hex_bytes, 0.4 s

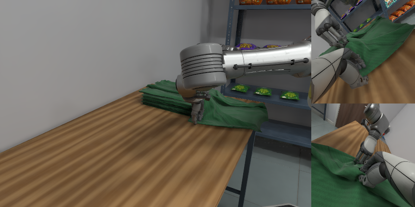R 240 388 1107, -2 100 -3, -63 -4 -77, 0, tips 18 45 132, 25 61 135, 6 61 135, -11 56 132. L 185 460 979, 1 100 3, -45 4 -89, 29, tips 16 -33 132, 24 -76 135, 6 -81 134, -11 -80 131. Base. Camera 475, 0 36 93, 100 0 0

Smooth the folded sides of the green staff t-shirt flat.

8007FC800800800800FFF80080180C8008008008008008008008008008008008008008008007FE7FB87681A80A7B38098007E18088007EE800800800800
